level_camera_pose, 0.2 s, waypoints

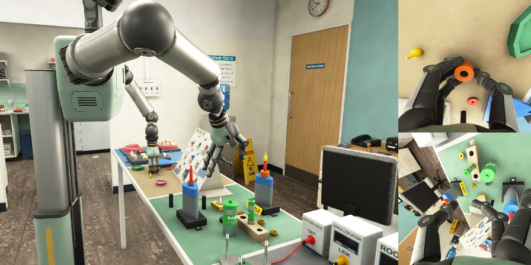R 120 249 902, 37 87 32, -88 44 -18, 27, tips 0 -23 145, 23 103 129, 0 22 147, -23 102 129. L -271 506 1587, 1 100 -1, -35 1 94, 32, tips 0 24 145, 23 -11 147, 0 -25 146, -23 -9 147. Base. Camera 525, 0 17 98, 100 0 0
R530562475537587532412544482027t500500500i500500500m500500500r500500500 L432627647501600499465501594032t500500500i500500500m500500500r500500500 B500500500

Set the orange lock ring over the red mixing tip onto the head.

Ri500499500r500499500 L432627647501600499465501594017t500490497i500506497m500505499r500506497
